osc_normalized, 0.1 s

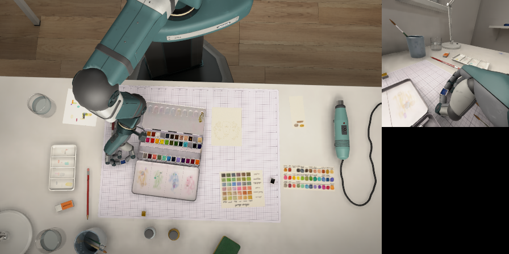R 396 -311 751, 61 4 -79, 6 -100 0, 9, tips 17 29 106, 18 61 108, 6 44 73. Camera 573 -121 2021, -18 6 -98, 29 96 0

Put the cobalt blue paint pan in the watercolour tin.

[0.000, 0.000, 0.000, 0.000, 0.000, 0.000, 0.86, -0.001, 0.013, 0.002, 0.001, -0.011, 0.004, 0.000, 0.000, 0.000]
